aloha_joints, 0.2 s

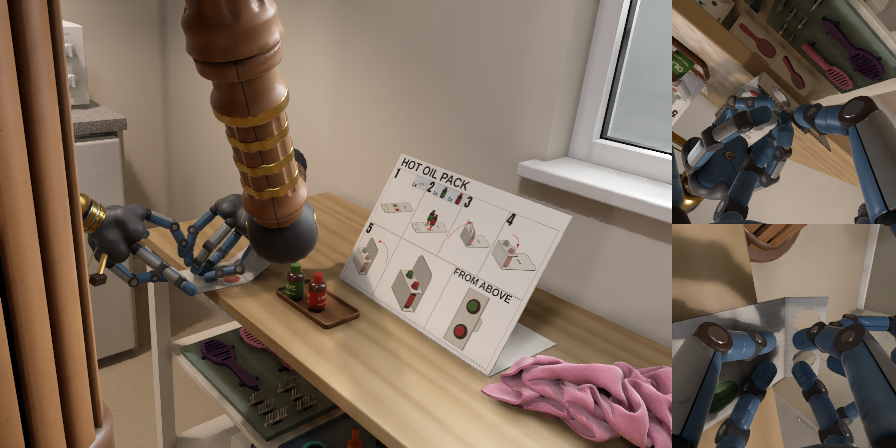R joints 15 21 -35 75 54 -111 -64, 526 -10 30, -51 49 -71, 12 86 50, 31, tips 0 -25 178, 26 0 179, 0 26 179, -25 0 179. L joints -21 -27 5 121 28 -51 -34, 482 32 52, 55 -53 -64, -47 44 -77, 36, tips 0 28 179, 146 0 157, 0 -27 179, -146 0 157. Torso joints 442. Base. Camera -530 -529 603, 91 20 -37, 24 -97 6
[-0.374, -0.469, 0.081, 2.120, 0.488, -0.884, -0.601, 0.18, 0.000, 0.028, 0.179, 0.146, 0.000, 0.157, 0.000, -0.027, 0.179, -0.146, 0.000, 0.157, 0.262, 0.371, -0.604, 1.301, 0.938, -1.943, -1.122, 0.16, 0.000, -0.025, 0.178, 0.026, 0.000, 0.179, 0.000, 0.026, 0.179, -0.025, 0.000, 0.179, 0.442, 0.000, 0.000, 0.000]

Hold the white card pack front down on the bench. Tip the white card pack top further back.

[-0.370, -0.441, 0.068, 2.132, 0.461, -0.916, -0.570, 0.18, 0.000, 0.027, 0.178, 0.146, 0.000, 0.158, 0.000, -0.028, 0.179, -0.147, 0.000, 0.158, 0.260, 0.369, -0.605, 1.301, 0.938, -1.940, -1.124, 0.18, 0.000, -0.028, 0.180, 0.026, 0.000, 0.179, 0.000, 0.026, 0.179, -0.027, -0.001, 0.179, 0.442, 0.000, 0.000, 0.000]
